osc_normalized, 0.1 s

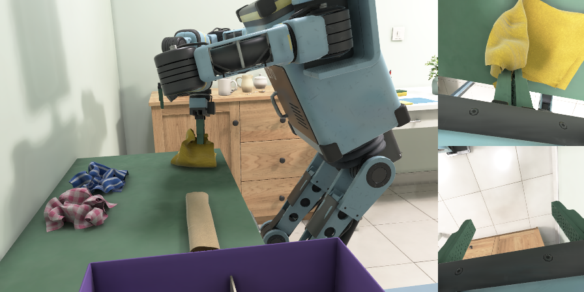R 396 -319 912, -1 0 -100, 100 1 -1, 110. L 337 -8 854, 5 26 -96, -19 -94 -27, 3. Base. Camera 393 1085 1153, -10 -95 -28, -99 11 -4

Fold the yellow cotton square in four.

[0.000, 0.000, 0.000, 0.000, 0.000, 0.000, -1.00, -0.004, -0.034, -0.013, 0.027, -0.007, 0.007, 1.00, 0.000, 0.000, 0.000]
